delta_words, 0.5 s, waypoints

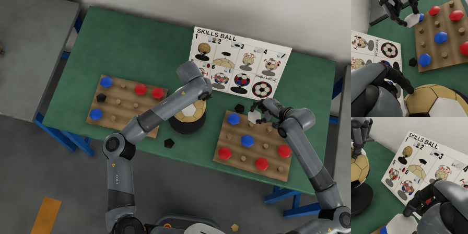R 331 1342 470, -40 91 -10, -24 0 97, 20, tips 16 22 123, 26 72 125, 6 45 64, -14 43 57. L 82 1301 534, -34 94 -1, -92 -33 -21, 42, tips 16 -6 123, 27 -85 125, 6 -44 75, -13 -41 67. Base. Camera 2334, 0 95 33, 100 0 0

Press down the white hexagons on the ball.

R down 2 away 2 tipaway 0 close 15t501507499i500494499m500500500r500500500 L up 12 tipright 1 close 13t502487500i500500500m500500499r500500500 B500500500
